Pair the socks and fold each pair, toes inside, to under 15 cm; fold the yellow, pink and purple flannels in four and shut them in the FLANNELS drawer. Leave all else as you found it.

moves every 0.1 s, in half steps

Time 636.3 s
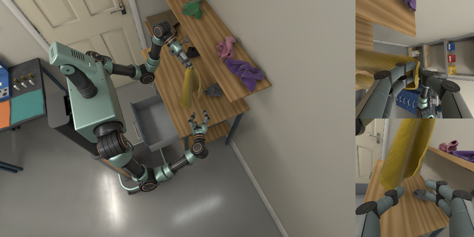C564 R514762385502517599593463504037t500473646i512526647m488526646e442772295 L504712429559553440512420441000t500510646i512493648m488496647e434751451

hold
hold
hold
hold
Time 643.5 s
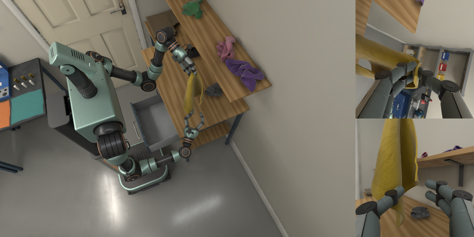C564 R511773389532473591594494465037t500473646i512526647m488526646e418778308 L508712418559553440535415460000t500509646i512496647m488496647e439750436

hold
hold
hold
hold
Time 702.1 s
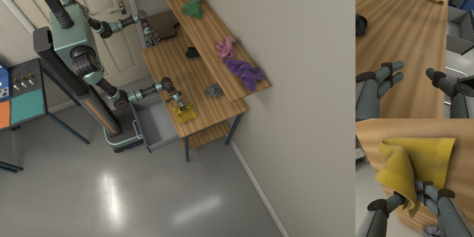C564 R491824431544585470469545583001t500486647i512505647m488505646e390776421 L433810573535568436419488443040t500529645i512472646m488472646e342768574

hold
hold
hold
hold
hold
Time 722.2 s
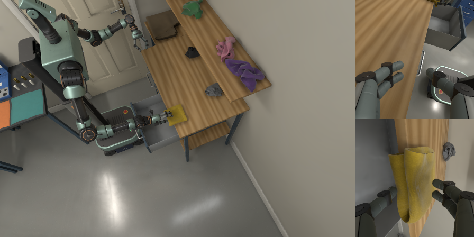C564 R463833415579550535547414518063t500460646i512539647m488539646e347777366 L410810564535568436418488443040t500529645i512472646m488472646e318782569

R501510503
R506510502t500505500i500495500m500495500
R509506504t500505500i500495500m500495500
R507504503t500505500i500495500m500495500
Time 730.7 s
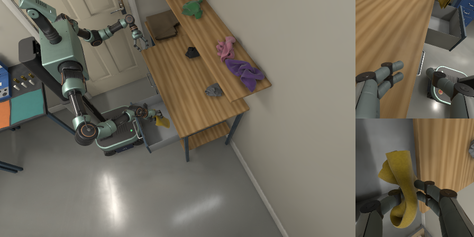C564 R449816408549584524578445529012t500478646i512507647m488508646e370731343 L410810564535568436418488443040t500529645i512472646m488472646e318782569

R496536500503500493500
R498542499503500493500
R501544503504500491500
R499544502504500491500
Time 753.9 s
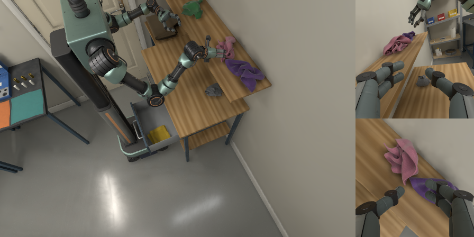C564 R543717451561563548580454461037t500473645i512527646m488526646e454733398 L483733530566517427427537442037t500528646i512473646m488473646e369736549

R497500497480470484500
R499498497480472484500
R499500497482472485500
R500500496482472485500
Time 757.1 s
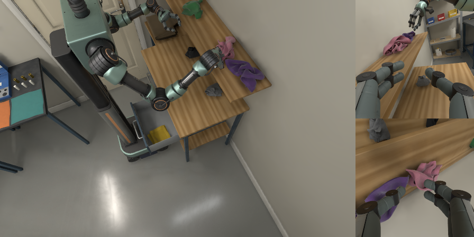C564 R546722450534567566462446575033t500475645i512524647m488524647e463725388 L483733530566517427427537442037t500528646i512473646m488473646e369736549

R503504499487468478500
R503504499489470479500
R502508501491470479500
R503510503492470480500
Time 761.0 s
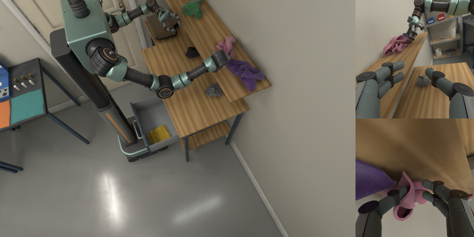C564 R550737467517568571405492530025t500478645i512520647m488520647e467721404 L483733530566517427427537442037t500528646i512473646m488473646e369736549

Rt500504500i500494500m500495500
Rt500504500i500494500m500495500
Rt500504500i500494500m500495500
Rt500504500i500494500m500495500
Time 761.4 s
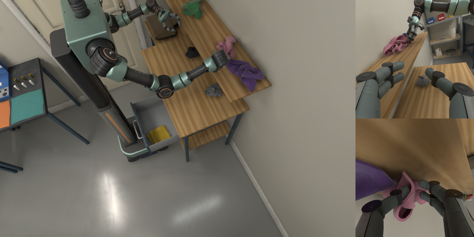C564 R550737467517568571405492530015t500483645i512514647m488515647e467721404 L483733530566517427427537442037t500528646i512473646m488473646e369736549

Rt500504500i500494500m500495500
Rt500504501i500494500m500495500
Rt500504501i500494500m500495500
Rt500505500i500494500m500495500
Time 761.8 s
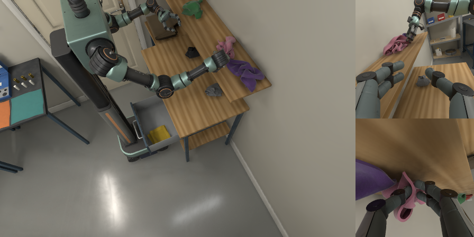C564 R550737467517568571405492530004t500487646i512507647m488509647e467721404 L483733530566517427427537442037t500528646i512473646m488473646e369736549

Rt500506500i500494500m500495500
Rt500506499i500494499m500494499
Rt500507499m500494499
Rt500503498m500493499
Rt500508497i500493497m500495498
Rt500517492i500486493m500489494
Rt500525487i500480490m500483491
Rt500527486i500478489m500481490
hold
R498496499t500526486
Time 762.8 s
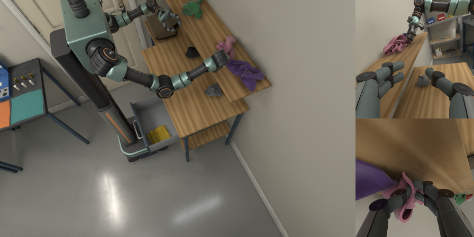C564 R550737467517568571405492530000t500489647i512505648m488506647e467721404 L483733530566517427427537442037t500528646i512473646m488473646e369736549

hold
R499498502
hold
hold
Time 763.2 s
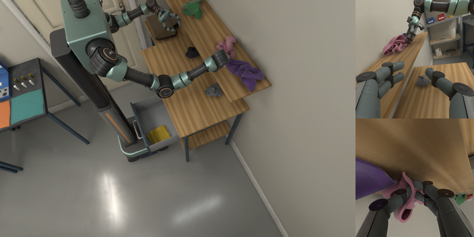C564 R551737468517568571405492530000t500489647i512505648m488506647e468721405 L483733530566517427427537442037t500528646i512473646m488473646e369736549

R498498499
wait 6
R496486500
R493474502
R493466502
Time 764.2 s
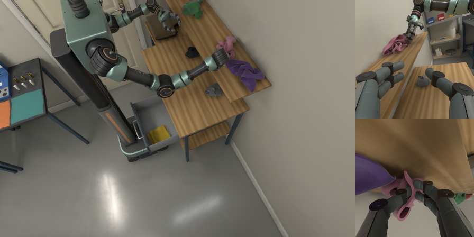C564 R550734468517568571405493530000t500489647i512505648m488506647e468721405 L483733530566517427427537442037t500528646i512473646m488473646e369736549

R491468501
R491468501
R493468502
R493470502
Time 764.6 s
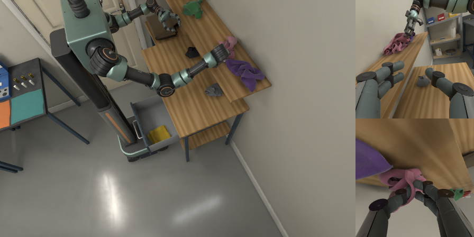C564 R549728469517568571405492530000t500489647i512505648m488506647e469720406 L483733530566517427427537442037t500528646i512473646m488473646e369736549

R493466502
R491458501506506507500
R489450500511510510500
R490442498515510512500
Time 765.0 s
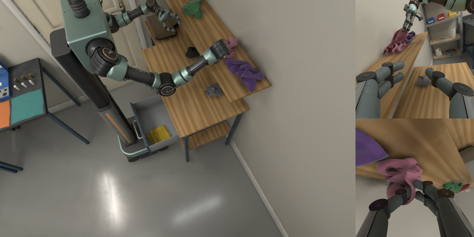C564 R548720469517566573406488533000t500489647i512505648m488506647e470718405 L483733530566517427427537442037t500528646i512473646m488473646e369736549

R492442499517510513500
R492440499517512513500
R491444501515512512500
R489444500515510510500
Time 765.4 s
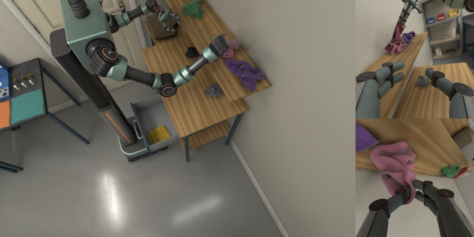C564 R546708470518559579411475538000t500489647i512505648m488506647e472716403 L483733530566517427427537442037t500528646i512473646m488473646e369736549

R489442500517510511500
R489442500517512513500
R490442498517512513500
R485442494516510514500
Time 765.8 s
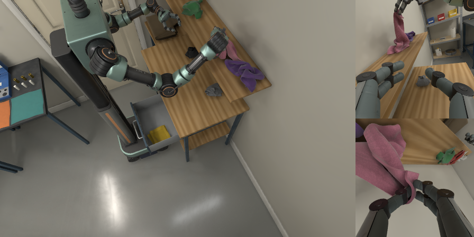C564 R545696470520551584417463542000t500489647i512505648m488506647e473715401 L483733530566517427427537442037t500528646i512473646m488473646e369736549

R481438489516508519500
R478438483516508521500
R478438483516508521500
R478438483516508519500
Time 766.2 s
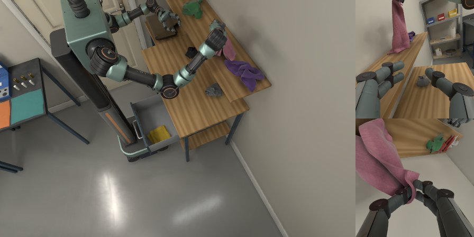C564 R541683468518544588426447542000t500490647i512505648m488505647e476712397 L483733530566517427427537442037t500528646i512473646m488473646e369736549

R477436483516508519500
R477438483516508521500
R476436485518508521500
R478438485516508521500
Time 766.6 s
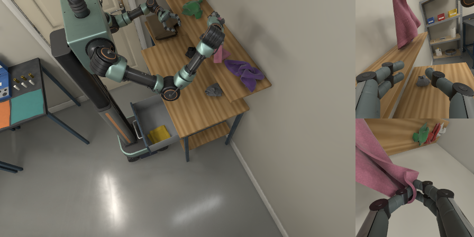C564 R537670465518536592438432539000t500490646i512504648m488505647e477709392 L483733530566517427427537442037t500528646i512473646m488473646e369736549

R480442486515508518500
R486462491511506510500
R492484497505502504500
R496498499
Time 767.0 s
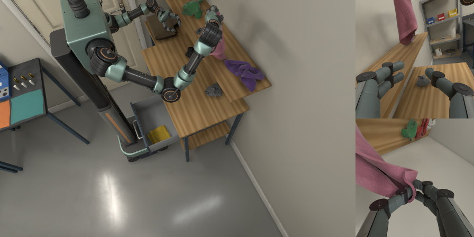C564 R534662463519531593446424536000t500490646i512504648m488505647e478707389 L483733530566517427427537442037t500528646i512473646m488473646e369736549

hold
hold
hold
hold
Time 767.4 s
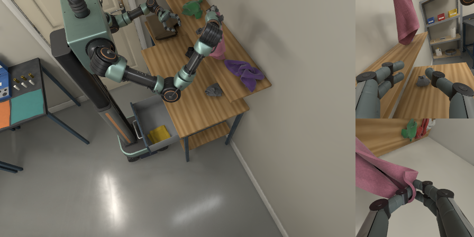C564 R534662463518531593446424536000t500490646i512504648m488505647e478707389 L483733530566517427427537442037t500528646i512473646m488473646e369736549

hold
hold
R487500506501504513500
R478500513501506526500
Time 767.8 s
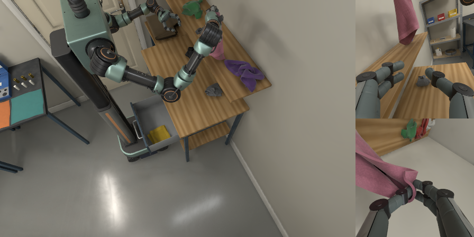C564 R533662463518531593449422536000t500490646i512504648m488505647e478707390 L483733530566517427427537442037t500528646i512473646m488473646e369736549

R473502516502506530500
R471502515503508533500
R471502515503508533500
R471502515501508532500
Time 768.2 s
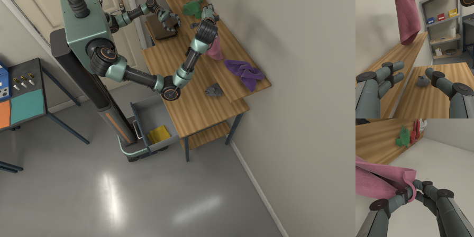C564 R528663467516534593471412537000t500491646i512504648m488505647e478708393 L483733530566517427427537442037t500528646i512473646m488473646e369736549

R473502516501506532500
R474502514503506533500
R474502514503506531500
R474502514502508530500
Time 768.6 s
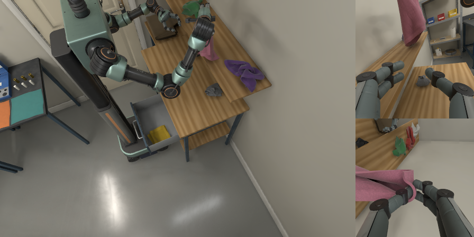C564 R523664470512536593494407537000t500491646i512504648m488505647e477710397 L483733530566517427427537442037t500528646i512473646m488473646e369736549

R474502514501508532500
R473502516503506533500
R471502515503506533500
R472502513503508531500
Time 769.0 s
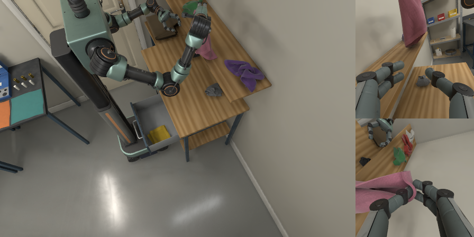C564 R518665473508537592518408535000t500491646i512504648m488505647e476711401 L483733530566517427427537442037t500528646i512473646m488473646e369736549

R474502514503508533500
R475502514502506530500
R482500508499504519500
R491500501500502506500
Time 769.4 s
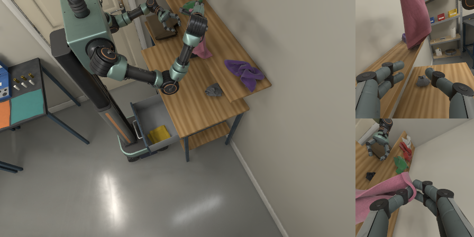C564 R513666476505538592538414533000t500491646i512504648m488504647e475712405 L483733530566517427427537442037t500528646i512473646m488473646e369736549

hold
hold
hold
hold
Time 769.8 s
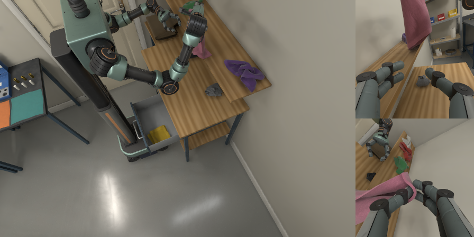C564 R513666476505538593538414533000t500491646i512504648m488504647e475713404 L483733530566517427427537442037t500528646i512473646m488473646e369736549

hold
B498499500
B489496500
B474491500
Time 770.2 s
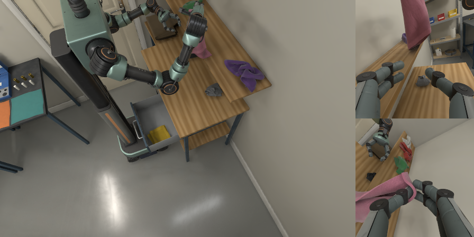C564 R513666476505538592538414533000t500491646i512504648m488504647e474713403 L483733530566517427427537442037t500528646i512473646m488473646e368736547

B460487500
B455485500
B458485500
B469489500
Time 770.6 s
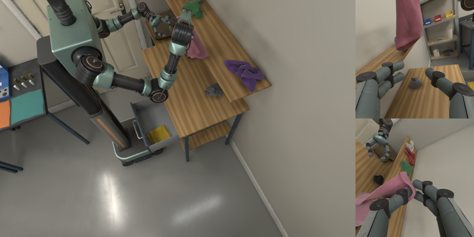C564 R496665463505537593537413533000t500491646i512504648m488504647e459713391 L466732517566517427427537442037t500528646i512473646m488473646e353736536

B487495500
B498493500
B503484500
B503471500
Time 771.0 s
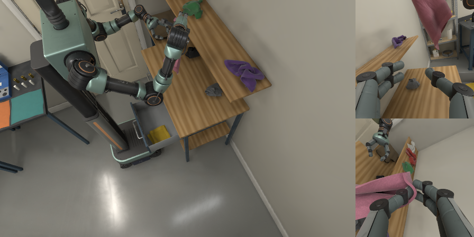C564 R496666461505538592538414533000t500491646i512504648m488504647e457713387 L466733514567517427427537442037t500528646i512473646m488473646e353736531

B501458500
B499448500
B499440500
B499435500
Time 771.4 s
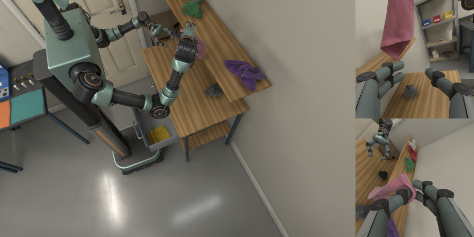C564 R502665439506537593538413533000t500491646i512504648m488504647e465713366 L472732493566517427427537442037t500528646i512473646m488473646e359736512

B500433500
B500434500
B501438500
B501442500
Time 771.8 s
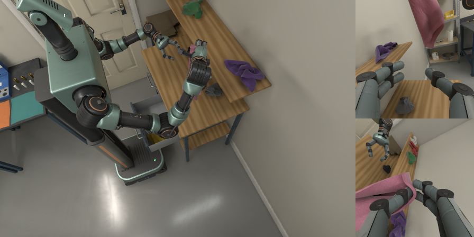C564 R514666414505538593538414533000t500491646i512504648m488504647e475713342 L484733468566517427427537442037t500528646i512473646m488473646e369736486

B500449500
B500460500
B500470500
B500483500
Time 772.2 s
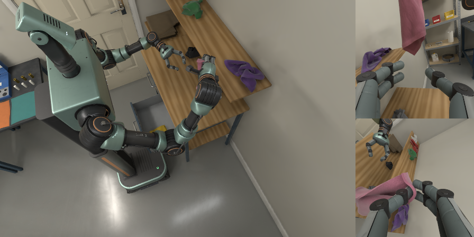C564 R520666394505537593538413532000t500491646i512504648m488504647e481713325 L490732449567518427427537442037t500528646i512473646m488473646e375736469

hold
hold
R493496508
hold
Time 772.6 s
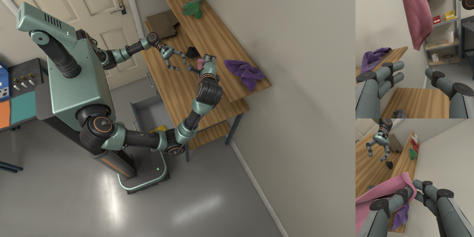C564 R520666397505538592538414533000t500491646i512504648m488504647e482713324 L490733450567517427427537442037t500528646i512473646m488473646e376736468

hold
hold
hold
hold
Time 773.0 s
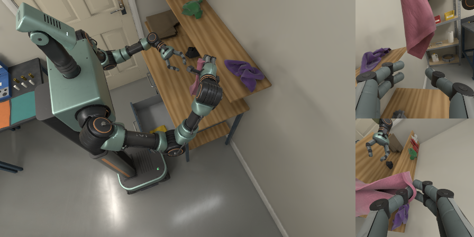C564 R520666395505537593538413533000t500491646i512504648m488504647e482713323 L490733449566517427427537442037t500528646i512473646m488473646e376736467

hold
hold
hold
hold
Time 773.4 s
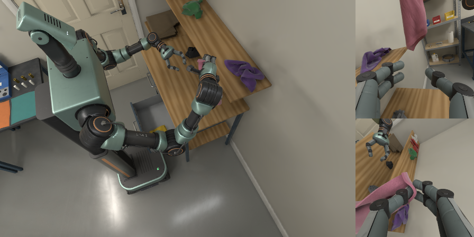C564 R520666396505538593538414533000t500491646i512504648m488504647e482713323 L490733449567517427427537442037t500528646i512473646m488473646e376736467

R498502495 L497502497
R499514497e499516502 L499514497e504516500
R498528499e501530503 L498528499e504532500
R498542499e499542502 L498542499e505544498
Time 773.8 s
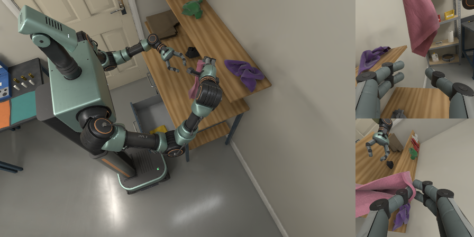C564 R520669395505538593538413533000t500491646i512504648m488504647e481716323 L490736449567517427427537442037t500528646i512473646m488473646e376739467

R498548499e496548499 L498548499e504544495
R496552499e496550499 L498552499e504546495
R497542497e499544502 L499542497e505544498
R497538497e501540503 L497538497e504542500
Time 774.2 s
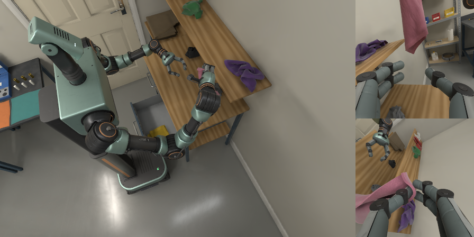C564 R520680395505537593538414533000t500491646i512504648m488504647e481726323 L490747449567517427427537442037t500528646i512473646m488473646e376749467

R497538497e501540503 L496538499e504542500
R496540499e499542502 L498540499e503542499
R498540499e501542503 L498540499e504544500
R498538499e501540503 L498540499e504544500
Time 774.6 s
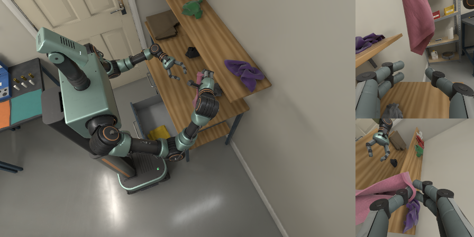C564 R520689395505537593538413533000t500491646i512504648m488504647e481735323 L490756449567517427427537442037t500528646i512473646m488473646e376758467

R499538497e501540503 L498540499e504542500
R497540497e499542502 L498540499e504542500
R496536499e501538503 L497534497e504540501
R496526499e507532505 L497524497e503538503
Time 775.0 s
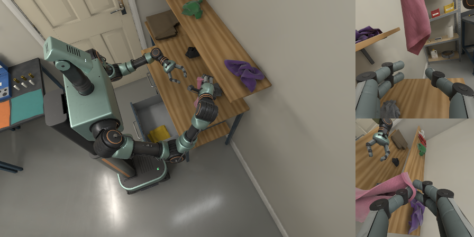C564 R520697395505538593538414533000t500491646i512504648m488504647e481744323 L490764449566517427427537442037t500528646i512473646m488473646e376766467

Re507516505 L498512499e503524503
hold
hold
hold
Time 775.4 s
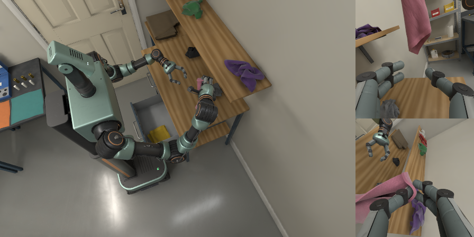C564 R520699395505538593538413533000t500491646i512504648m488504647e482746323 L490766449567517427427537442037t500528646i512473646m488473646e376769468

hold
R499500497
hold
hold
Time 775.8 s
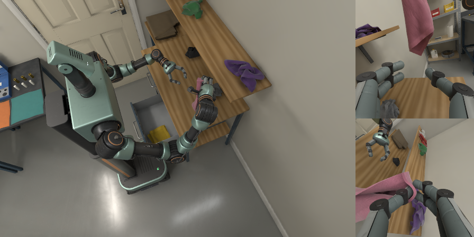C564 R520699395505538593538413533000t500491646i512504648m488504647e482746323 L490766449567517427427537442037t500528646i512473646m488473646e376769467

hold
hold
hold
hold
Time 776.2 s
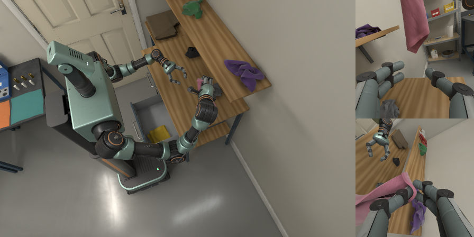C564 R520699395505538593538413533000t500491646i512504648m488504647e482746323 L490766449567517427427537442037t500528646i512473646m488473646e376769467

hold
hold
hold
hold
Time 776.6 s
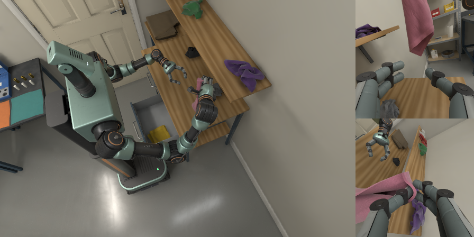C564 R520699395505538593538413533000t500491646i512504648m488504647e482746323 L490766449567517427427537442037t500528646i512473646m488473646e376769467

hold
hold
hold
hold
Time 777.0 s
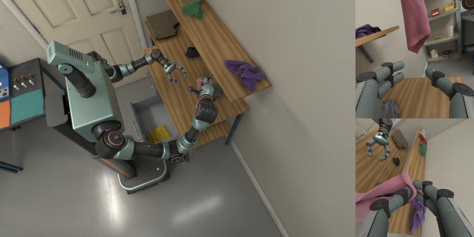C564 R520699395505538593538413533000t500491646i512504648m488504647e482746323 L490766449567517427427537442037t500528646i512473646m488473646e376769467

hold
hold
hold
hold
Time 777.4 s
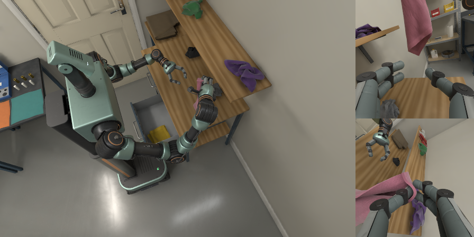C564 R520699395505538593538413533000t500491646i512504648m488504647e482746323 L490766449567517427427537442037t500528646i512473646m488473646e376769467

hold
hold
hold
hold
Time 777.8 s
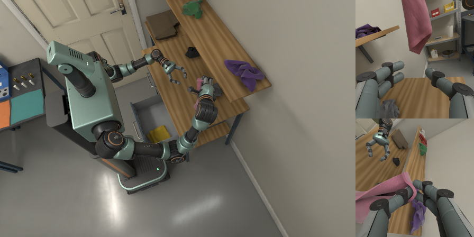C564 R520699395505538593538413533000t500491646i512504648m488504647e482746323 L490766449567517427427537442037t500528646i512473646m488473646e376769467

hold
hold
hold
hold
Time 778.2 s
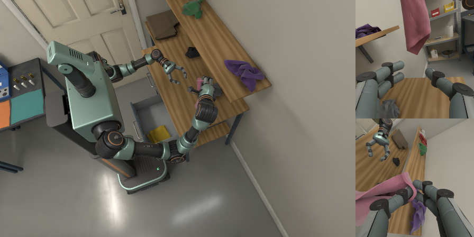C564 R520699395505538593538413533000t500491646i512504648m488504647e482746323 L490766449567517427427537442037t500528646i512473646m488473646e376769467

hold
hold
hold
hold
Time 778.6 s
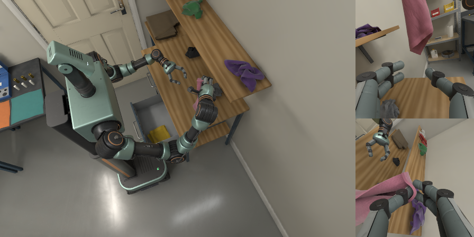C564 R520699395505538593538413533000t500491646i512504648m488504647e482746323 L490766449567517427427537442037t500528646i512473646m488473646e376769467

hold
hold
hold
hold
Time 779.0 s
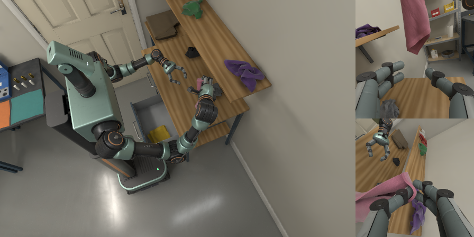C564 R520699395505538593538413533000t500491646i512504648m488504647e482746323 L490766449567517427427537442037t500528646i512473646m488473646e376769467

hold
hold
hold
hold
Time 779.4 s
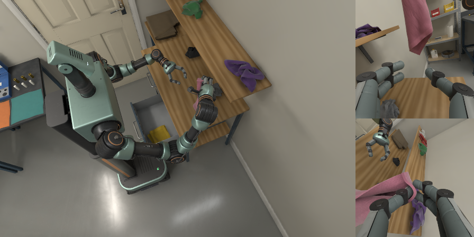C564 R520699395505538593538413533000t500491646i512504648m488504647e482746323 L490766449567517427427537442037t500528646i512473646m488473646e376769467

hold
hold
hold
hold
